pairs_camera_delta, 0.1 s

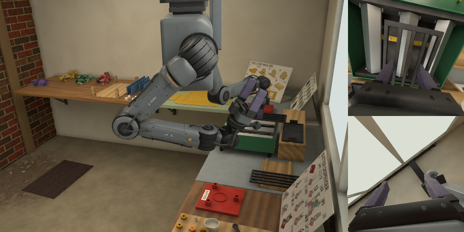R 277 -96 1084, 41 -84 -37, -10 -44 89, 94. L 520 -1 1933, 4 92 38, 36 -37 86, 60. Base. Camera 932, -5 -92 -38

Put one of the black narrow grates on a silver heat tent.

R: position x=+0 y=+0 z=+0 rotation rx=+0.1 ry=+0.0 rz=+0.0 | L: position x=-8 y=-21 z=+45 rotation rx=-0.2 ry=-0.1 rz=-0.8 grip=-13 | base forward=+0 left=+0 turn_left=+0.0
